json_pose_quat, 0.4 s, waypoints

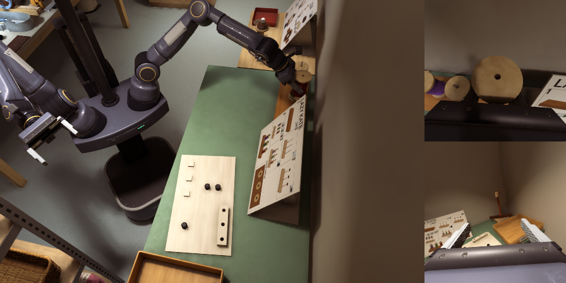R 432 -219 400, 94 32 -7, 32 -94 -9, 110. L 529 682 223, 48 48 -73, 71 -70 0, 52. Camera 1125 -69 1089, -52 28 -81, 54 84 -6
{"right": {"position": [0.432, -0.219, 0.400], "rotation": [0.141, -0.727, -0.089, -0.666], "gripper": 0.110}, "left": {"position": [0.529, 0.682, 0.223], "rotation": [0.141, -0.859, -0.359, -0.337], "gripper": 0.052}}

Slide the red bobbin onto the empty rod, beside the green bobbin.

{"left": {"position": [0.529, 0.683, 0.148], "rotation": [0.142, -0.858, -0.359, -0.340], "gripper": 0.042}}
